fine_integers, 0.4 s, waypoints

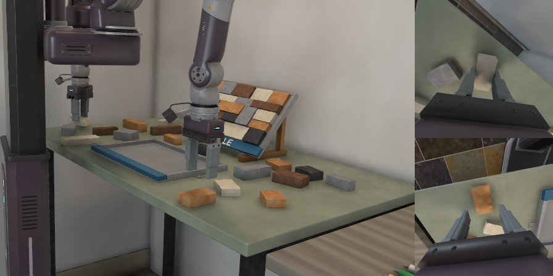R 209 -400 81, 0 0 -100, -26 97 0, 65. L 95 487 45, -1 1 -100, 77 63 0, 38. Base. Camera -269 -1453 413, 41 89 -22, 91 -41 5
20909,-39979,8121,4057,-31125,-36,6500,9513,48741,4463,-13389,-28300,-11,3825,0,0,0

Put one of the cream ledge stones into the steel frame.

20925,-40094,8066,4059,-31130,-56,6500,14217,41153,9377,-13923,-28025,16,2700,5,3,1
